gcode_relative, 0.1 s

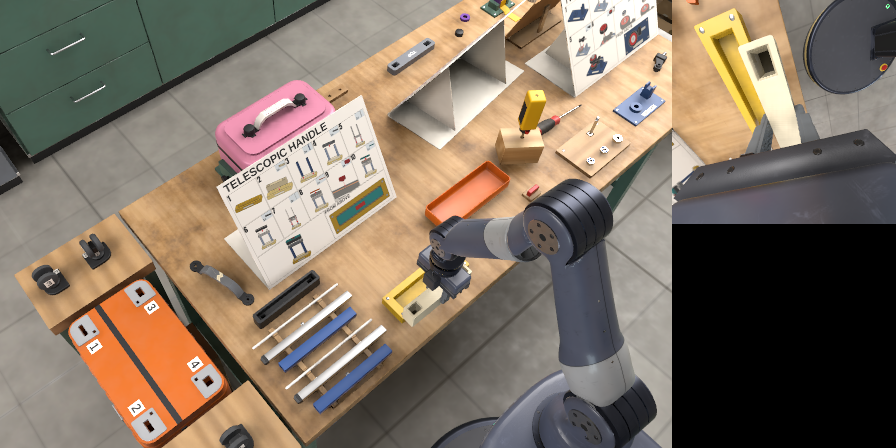R 453 -36 932, -1 -1 -100, -100 2 1, 33. Base. Camera 109 549 2189, 42 -35 -84, -65 -76 0

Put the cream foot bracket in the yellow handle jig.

G91 G1 X1.2 Y1.0 Z-0.2 A0.0 B0.0 C0.0 S0.0
